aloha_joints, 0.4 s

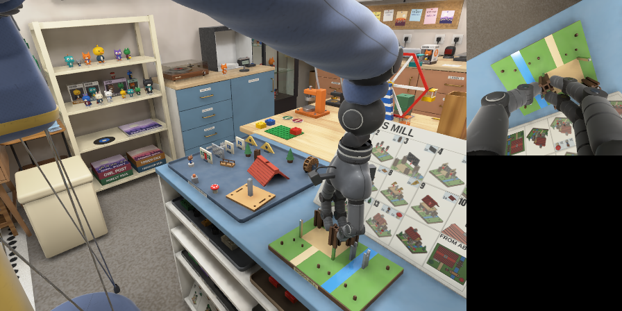R joints 85 95 -106 95 -68 2 39, 467 -829 111, 1 6 -100, 63 78 6, 8, tips 0 -16 176, 15 18 178, -15 11 176. Torso joints 842. Camera -47 -1036 544, 63 64 -43, 69 -72 -7
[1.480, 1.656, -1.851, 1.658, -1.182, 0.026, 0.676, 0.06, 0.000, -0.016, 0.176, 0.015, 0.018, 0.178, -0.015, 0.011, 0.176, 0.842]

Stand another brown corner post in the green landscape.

[1.464, 1.649, -1.862, 1.649, -1.155, 0.028, 0.675, 0.00, 0.000, -0.012, 0.174, 0.015, 0.009, 0.175, -0.015, 0.011, 0.176, 0.842]
